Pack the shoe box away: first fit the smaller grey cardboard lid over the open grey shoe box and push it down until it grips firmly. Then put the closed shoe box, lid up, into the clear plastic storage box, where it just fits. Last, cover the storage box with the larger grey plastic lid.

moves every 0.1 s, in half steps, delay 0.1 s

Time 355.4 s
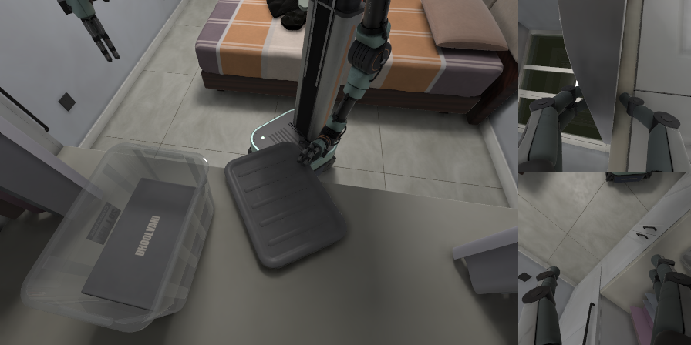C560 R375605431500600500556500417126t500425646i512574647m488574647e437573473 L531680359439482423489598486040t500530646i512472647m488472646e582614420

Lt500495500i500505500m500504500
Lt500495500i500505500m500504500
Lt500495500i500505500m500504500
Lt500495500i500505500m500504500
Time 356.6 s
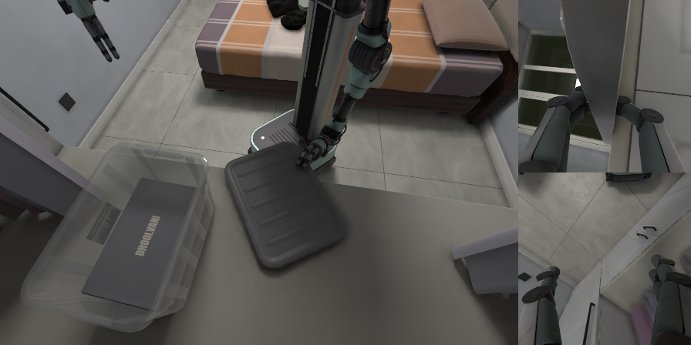C560 R375605431500600500556500417126t500425646i512574647m488574647e437573473 L531680359439482423489598486006t500511646i512489647m488486647e583614420

Lt500495500i500501500m500505500
Lt500500499m500505500
L500498500t500493497i500507497m500505498
Lt500482490i500516493m500513494
L500496500t500472483i500524488m500520489
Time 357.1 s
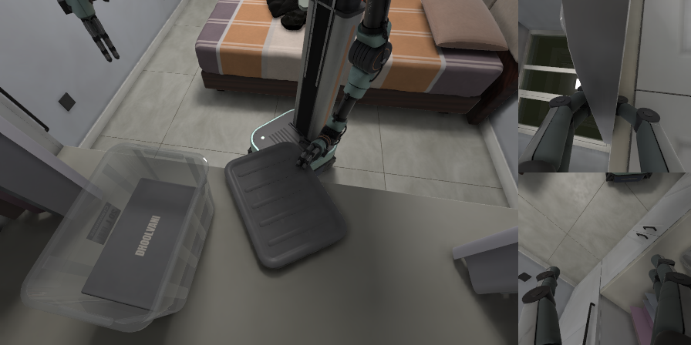C560 R375605431500600500556500417126t500425646i512574647m488574647e437573473 L531680358439482423489598486000t500508646i512491647m488491647e583614420

Lt500470480i500525486m500522487
Lt500471481m500521488
L500496500
L500494500
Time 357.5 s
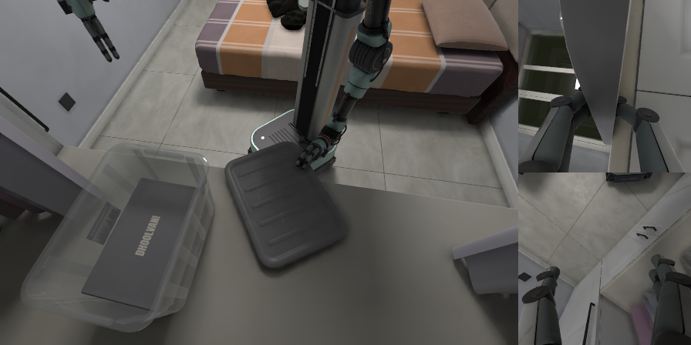C560 R375605431500600500556500417126t500425646i512574647m488574647e437573473 L531679358439483423489598486000t500506645i512492647m488492646e583614420

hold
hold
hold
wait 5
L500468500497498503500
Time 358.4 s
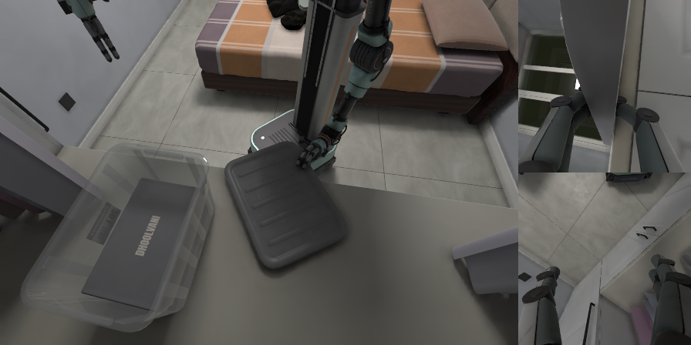C560 R375605431500600500556500417126t500425646i512574647m488574647e437573473 L531679358439483423489598486000t500506645i512492646m488492646e584614421

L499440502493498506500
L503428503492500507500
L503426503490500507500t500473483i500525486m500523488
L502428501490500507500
